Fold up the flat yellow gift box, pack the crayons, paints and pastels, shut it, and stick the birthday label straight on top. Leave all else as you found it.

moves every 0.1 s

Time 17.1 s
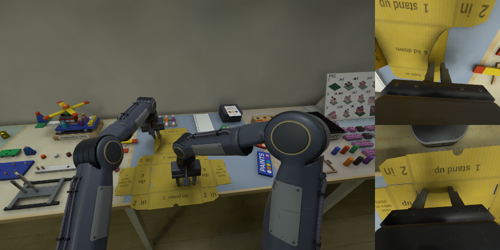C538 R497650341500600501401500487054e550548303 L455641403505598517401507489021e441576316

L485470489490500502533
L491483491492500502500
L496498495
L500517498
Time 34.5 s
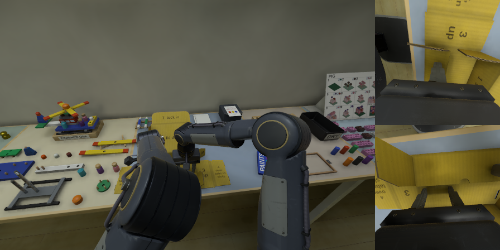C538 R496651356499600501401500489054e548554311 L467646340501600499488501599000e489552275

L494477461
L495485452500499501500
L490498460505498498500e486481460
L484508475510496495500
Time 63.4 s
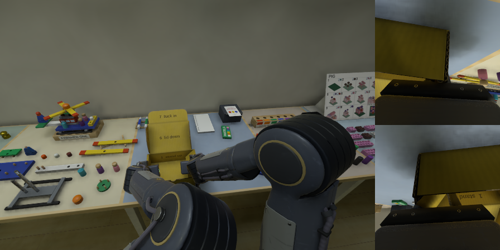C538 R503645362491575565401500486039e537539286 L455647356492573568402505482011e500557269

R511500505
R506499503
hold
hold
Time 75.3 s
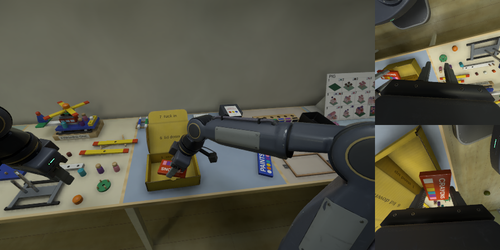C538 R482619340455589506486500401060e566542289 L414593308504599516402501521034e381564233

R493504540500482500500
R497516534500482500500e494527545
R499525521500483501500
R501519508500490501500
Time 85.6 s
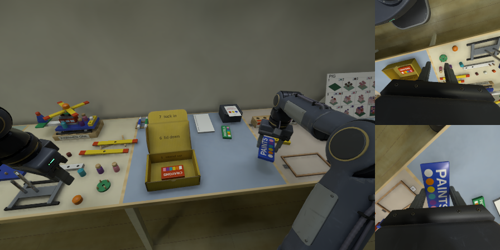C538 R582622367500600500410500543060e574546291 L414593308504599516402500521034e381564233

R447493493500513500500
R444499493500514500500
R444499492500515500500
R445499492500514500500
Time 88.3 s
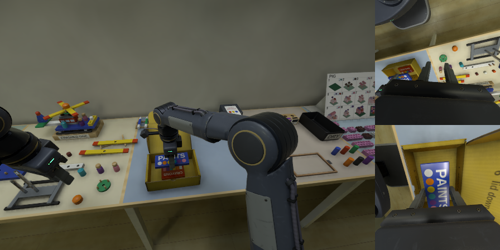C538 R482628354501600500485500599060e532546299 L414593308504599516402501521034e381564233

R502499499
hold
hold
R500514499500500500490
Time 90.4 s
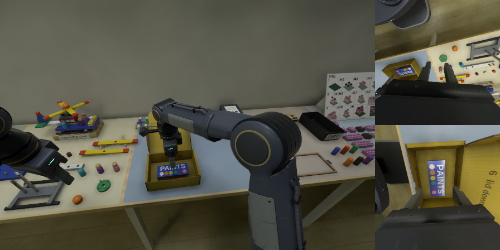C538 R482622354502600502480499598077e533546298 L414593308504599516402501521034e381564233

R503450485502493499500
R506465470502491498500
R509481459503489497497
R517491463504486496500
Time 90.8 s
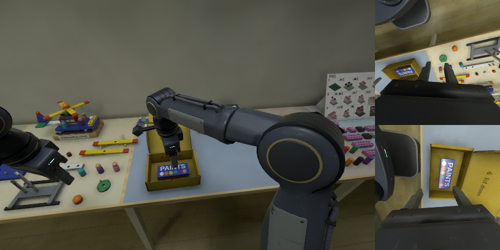C538 R485609341505600507465495594077e539539287 L414593308504599516402501521034e381564233

R525497480504484495500
R533500506504484495500
R537500527504484496500
R537500539504486496500
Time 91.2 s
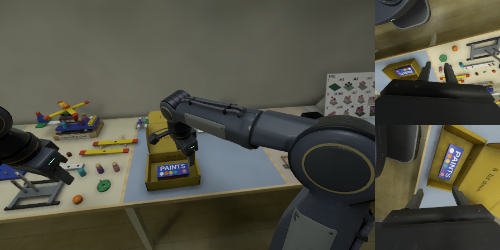C538 R498609345508599514444493583074e548537283 L414593308504599516402501521034e381564233

R537499545504487497500
R535499546503488497500
R533499545503488497500
R534499546504488497500
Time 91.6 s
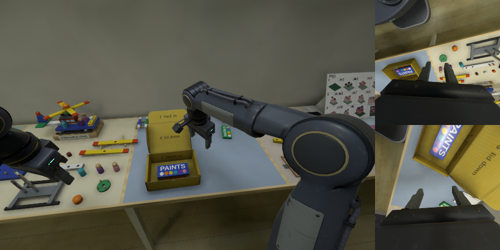C538 R511609363510598520431492572074e550540288 L414593308504599516402501521034e381564233

R534499545504488497500
R533499545504488497500
R533500545504488497500
R534499546504488497500
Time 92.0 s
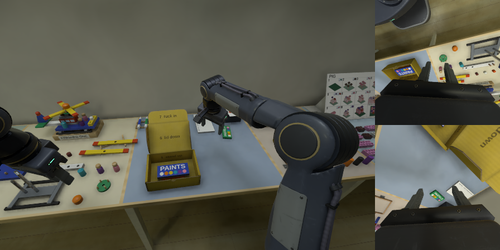C538 R525609383510596527419492558074e552544297 L414593308504599516402501521034e381564233

R532499545504489497500
R533499545504488497500
R532499544504488497500
R533499545504488497500
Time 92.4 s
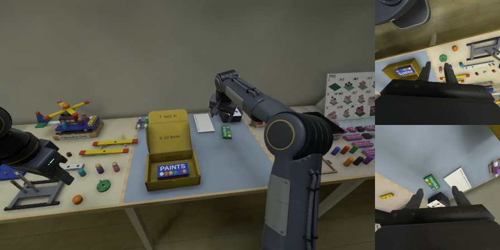C538 R540608405508594534409493541074e554551307 L414593308504599516402501521034e381564233

R533500545504488496500
R532502545504488496500
R529506542505487497500
R523520533505487497500
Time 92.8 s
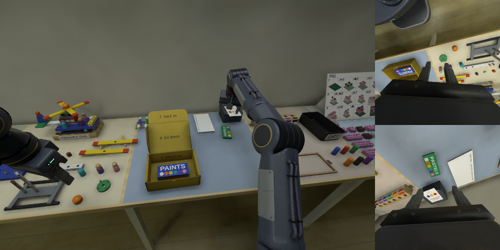C538 R553611423506591540403496523074e555566321 L414593308504599516402501521034e381564233

R515532521505487497500
R507539509504489497500
R502540503503490497500
R499526500502494499500
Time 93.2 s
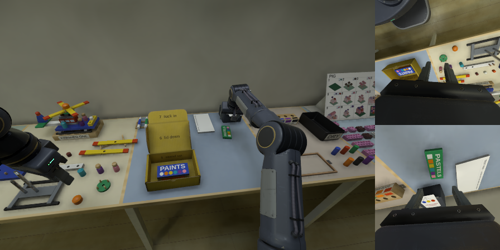C538 R555627428503589545400500508074e560570323 L414593308504599516402501521034e381564233

R500508499501498500500
hold
hold
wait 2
R499499499
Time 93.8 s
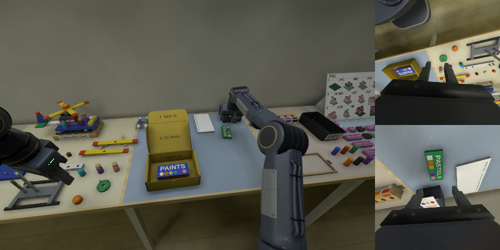C538 R555628427503589545400499507074e560570323 L414593308504599516402501521034e381564233

hold
hold
hold
R501519499500500500497
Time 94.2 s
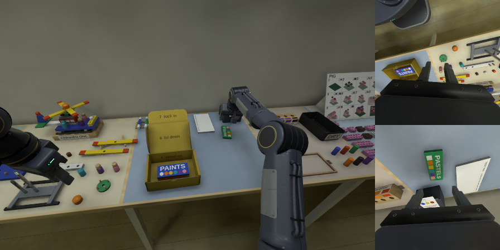C538 R555628428503589546400499507074e560570323 L414593308504599516402501521034e381564233

R502538498500501499496
R502547498e505511506
R501539499501500500497
R501529499
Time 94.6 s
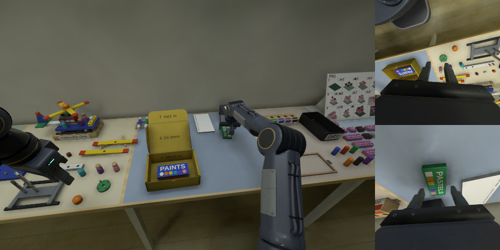C538 R555647427504589546400500508067e562573325 L414593308504599516402501521034e381564233

R500515499
R500506499
hold
hold
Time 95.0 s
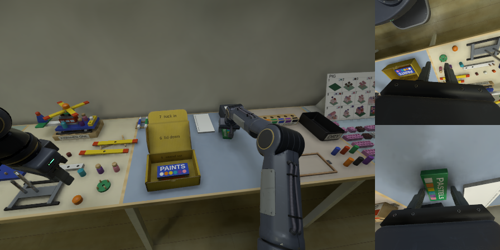C538 R555650427504589546400500508067e562575326 L414593308504599516402501521034e381564233

R500498499500500500497
R500498499500500500496
hold
R501499499500500500497
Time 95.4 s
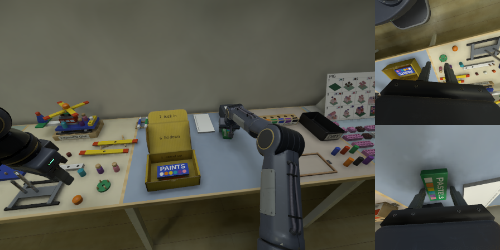C538 R555649427504589546400500508060e562575326 L414593308504599516402501521034e381564233

hold
R501499499500500500497
hold
R500499500500500500497
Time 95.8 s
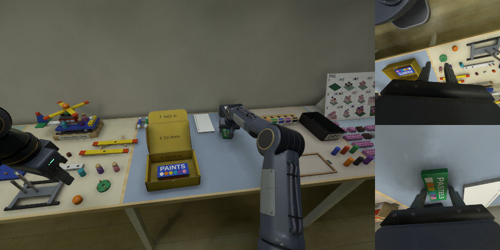C538 R555649427504589546400500508054e562575326 L414593308504599516402501521034e381564233

hold
R500500499500500500497
hold
R500499499500500500497
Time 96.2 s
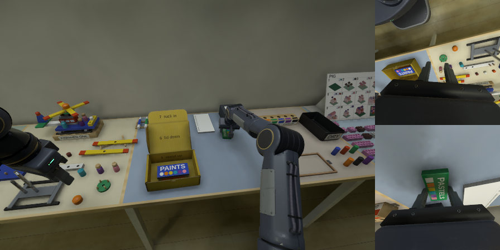C538 R555649427504589545400500508050e562575326 L414593308504599516402501521034e381564233

hold
hold
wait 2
R500476499500498500500
R500453499500495500500
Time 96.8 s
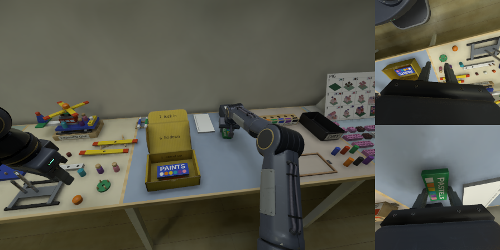C538 R555647427503589545400500507050e562574325 L414593308504599516402501521034e381564233

R500441499501494500500
R500444499500494500500
R499444500500494500500
R499443499500494500500
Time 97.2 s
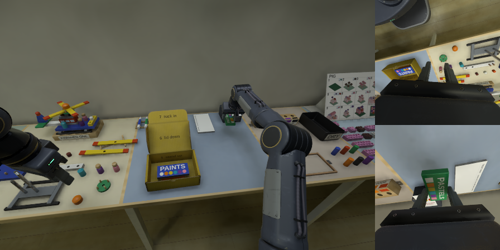C538 R555622427499589546400500498050e562569322 L414593308504599516402501521034e381564233

R498445498500494500500
R495447495500492500500
R483458485500488501500
R473470474500484500500
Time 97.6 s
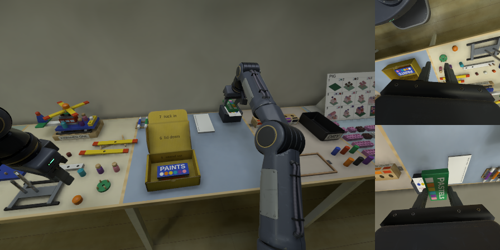C538 R551601424493589545401500485050e559568322 L414593308504599516402501521034e381564233

R466483466500483500500
R462494463500482500500
R460499461500481500500
R460500462500481500500
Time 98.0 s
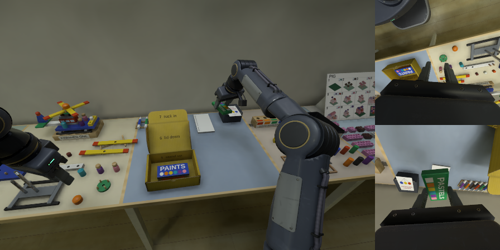C538 R536597410482589542409501459050e563555309 L414593308504599516402501521034e381564233

R460499462500481501500
R460499461499481501500
R460499460499481500500
R460500461500481500500
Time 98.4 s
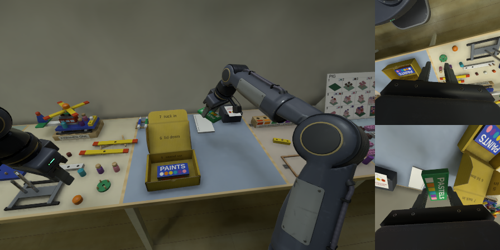C538 R521597396472589536421500438050e565549301 L414593308504599516402501521034e381564233

R461499461500482500500e504495489
R461499460500481501500e503496491
R462499461499481501500e500496493
R462499462499482500500e497496496
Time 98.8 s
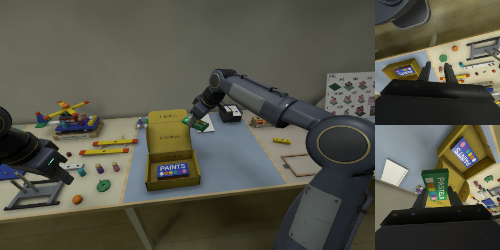C538 R502597377462589526444500417050e566546296 L414593308504599516402501521034e381564233

R461499460500481500500
R462500461500481500500
R466505465500482500500
R471512470500481500500
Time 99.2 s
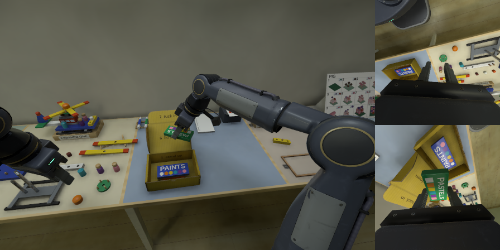C538 R486598361457589515469500405050e564545295 L414593308504599516402501521034e381564233

R480523478500481501500
R488533485499482501500
R496540492499483500500
R500544496500484500500
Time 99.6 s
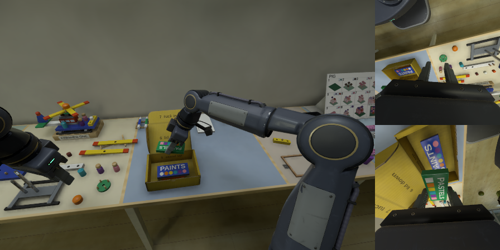C538 R480611354455589502495500400050e564549301 L414593308504599516402501521034e381564233

R501544497500485501500
R501540497500485501500
R501525498500491500500
hold
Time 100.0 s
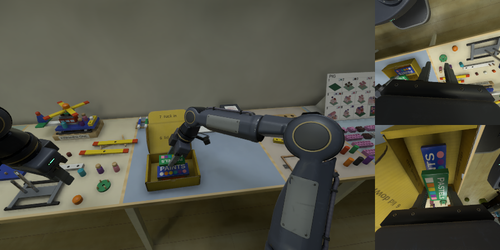C538 R480627353455589493515499401050e564555309 L414593308504599516402501521034e381564233

hold
hold
R501511500501500500490
R501523500501499500490
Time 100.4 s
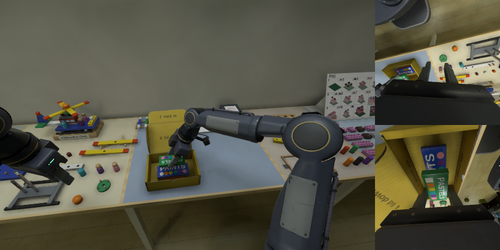C538 R480629354455589493515500401050e564555310 L414593308504599516402501521034e381564233

R501528500500499500490
R501523500500500500500
R501517499
R501511499500500500519
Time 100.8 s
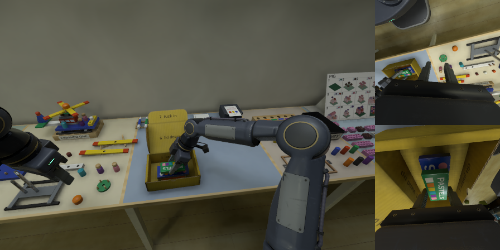C538 R480640354455589493515500401049e564559313 L414593308504599516402501521034e381564233

R501505499500500500500
hold
hold
hold
hold
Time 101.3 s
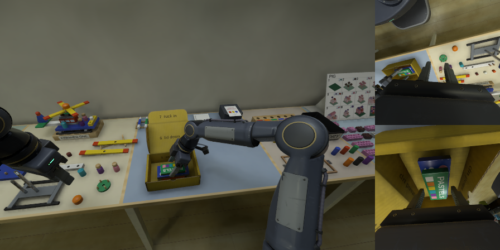C538 R480641354455589493515500401068e564559314 L414593308504599516402501521034e381564233

R502481497
R505465494
R513464484
R518473476
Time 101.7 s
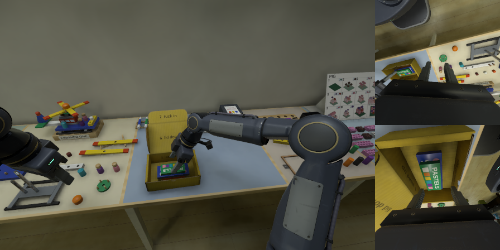C538 R483629349455589493515500401068e567554307 L414593308504599516402501521034e381564233

R514485482
R506494493500500500500
R501500499
hold
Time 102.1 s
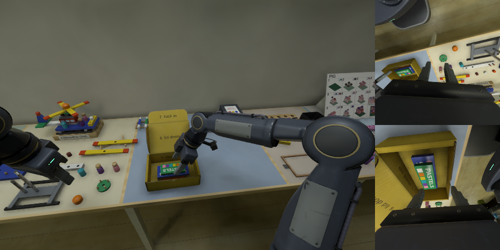C538 R486627346455589493515500401068e569551302 L414593308504599516402501521034e381564233

B500499500
B502491500
B505476500
B508460500
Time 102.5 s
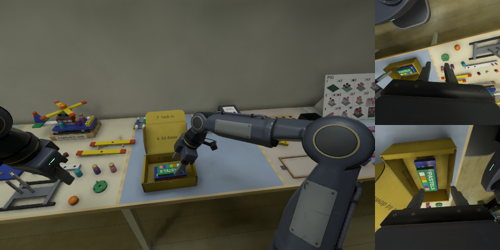C538 R486627346455589493515500401068e569551302 L415593308504599516402501521034e380564233

B510452500
B510453500
B508463500
B504479500
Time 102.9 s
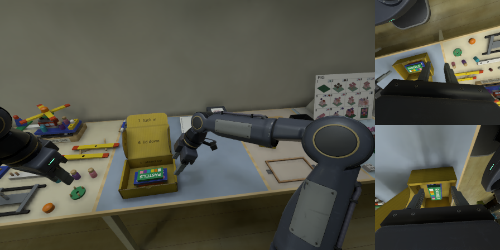C538 R485627346455589493515500401068e567551302 L414593308504599516402500521034e379564232

hold
hold
R499499499
hold
